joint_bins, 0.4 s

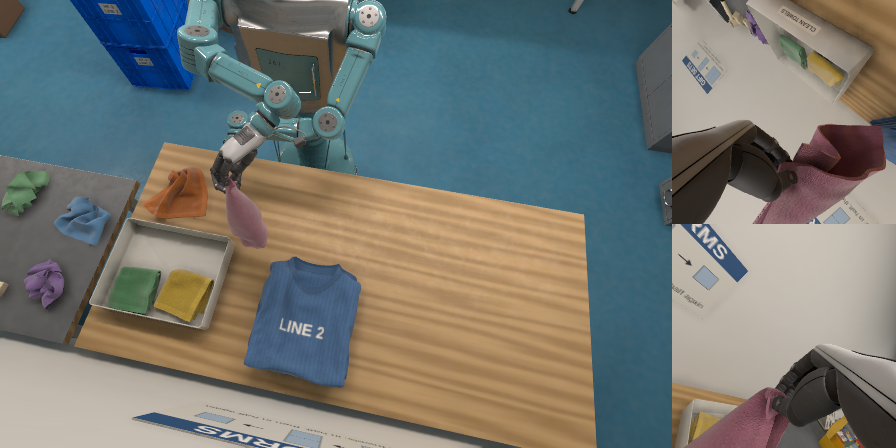R joints 115 -13 -96 56 42 -105 94, 623 1 1222, 43 -32 -85, 68 -51 53, 2, tips 14 42 122, 19 59 125, 4 60 125. L joints 65 -8 -89 78 -34 -90 -1, 571 -55 1046, 76 65 5, -65 76 1, 0, tips 17 -43 122, 21 -58 125, 4 -56 123. Torso joints 326. Base. Camera 980 336 1982, -36 -8 -93, -20 98 -1

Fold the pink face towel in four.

128 128 128 128 128 128 128 0 128 128 128 128 128 128 128 128 128 128 124 128 120 128 131 130 0 128 128 128 128 128 128 128 128 128 128 128 128 128
